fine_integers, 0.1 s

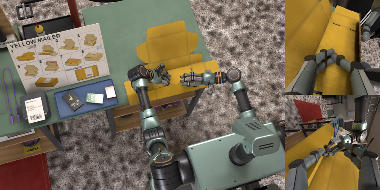R 501 -32 924, 24 93 -27, 8 26 96, 52, tips 0 -31 144, 12 38 147, -12 38 147. L 566 28 861, 2 -70 -71, -97 -19 16, 0, tips 0 5 143, 12 -3 146, -12 0 141. Base. Camera -61 409 2583, 31 -13 -94, -28 -96 4
50099,-3211,92392,3198,23693,18044,5178,0,-3112,14442,1151,3781,14654,-1152,3772,14678,56591,2761,86092,19535,-15042,6370,0,0,546,14345,1151,-330,14581,-1152,35,14122,0,0,0

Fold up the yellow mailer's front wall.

50586,-3210,92113,3177,23650,17931,6102,0,-4112,14542,1152,3775,14660,-1152,3713,14694,56037,3054,84753,19615,-15013,6167,0,0,-1354,13245,1151,1070,13781,-1152,835,13822,-1,-7,-1
